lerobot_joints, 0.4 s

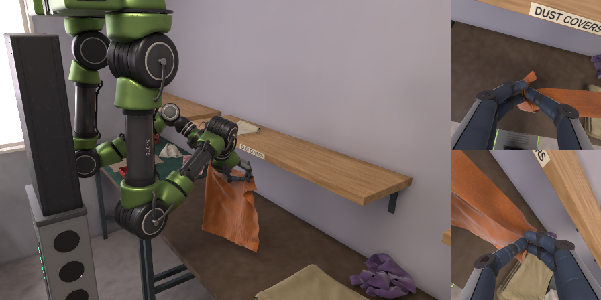R joints -16 -12 135 17 -106 46, 463 -109 1118, 72 0 -69, 59 -53 61, 0, tips 0 -6 143, 12 6 145, -12 6 145. L joints -9 -16 135 35 -76 99, 465 112 1119, 56 0 -83, 12 -99 8, 0, tips 0 7 143, 12 -7 145, -12 -7 145. Torso joints 796. Base. Camera -210 -994 1607, 52 79 -33, 83 -55 0
{"right_j1.pos": -15.9, "right_j2.pos": -11.6, "right_j3.pos": 134.5, "right_j4.pos": 16.9, "right_j5.pos": -106.5, "right_j6.pos": 46.4, "right_grip.pos": 0, "right_thumb_x.pos": 0.0, "right_thumb_y.pos": -5.6, "right_thumb_z.pos": 142.9, "right_index_x.pos": 11.5, "right_index_y.pos": 5.7, "right_index_z.pos": 145.1, "right_middle_x.pos": -11.5, "right_middle_y.pos": 6.1, "right_middle_z.pos": 145.2, "left_j1.pos": -8.8, "left_j2.pos": -16.2, "left_j3.pos": 135.1, "left_j4.pos": 34.7, "left_j5.pos": -75.9, "left_j6.pos": 98.9, "left_grip.pos": 0, "left_thumb_x.pos": 0.0, "left_thumb_y.pos": 6.6, "left_thumb_z.pos": 142.9, "left_index_x.pos": 11.5, "left_index_y.pos": -6.6, "left_index_z.pos": 145.1, "left_middle_x.pos": -11.5, "left_middle_y.pos": -6.8, "left_middle_z.pos": 145.3, "t1.pos": 795.9, "forward.pos": 0.0, "left.pos": 0.0, "turn_left.pos": 0.0}

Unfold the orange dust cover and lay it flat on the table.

{"right_j1.pos": -16.0, "right_j2.pos": -11.6, "right_j3.pos": 134.7, "right_j4.pos": 16.9, "right_j5.pos": -106.5, "right_j6.pos": 46.5, "right_grip.pos": 0, "right_thumb_x.pos": 0.0, "right_thumb_y.pos": 2.9, "right_thumb_z.pos": 138.6, "right_index_x.pos": 11.5, "right_index_y.pos": -1.5, "right_index_z.pos": 141.4, "right_middle_x.pos": -11.5, "right_middle_y.pos": -1.3, "right_middle_z.pos": 141.9, "left_j1.pos": -8.9, "left_j2.pos": -16.3, "left_j3.pos": 135.2, "left_j4.pos": 34.7, "left_j5.pos": -75.8, "left_j6.pos": 99.0, "left_grip.pos": 0, "left_thumb_x.pos": 0.0, "left_thumb_y.pos": -2.1, "left_thumb_z.pos": 139.2, "left_index_x.pos": 11.5, "left_index_y.pos": 1.2, "left_index_z.pos": 141.1, "left_middle_x.pos": -11.5, "left_middle_y.pos": 1.9, "left_middle_z.pos": 141.4, "t1.pos": 795.9, "forward.pos": -67.8, "left.pos": 0.0, "turn_left.pos": 0.0}
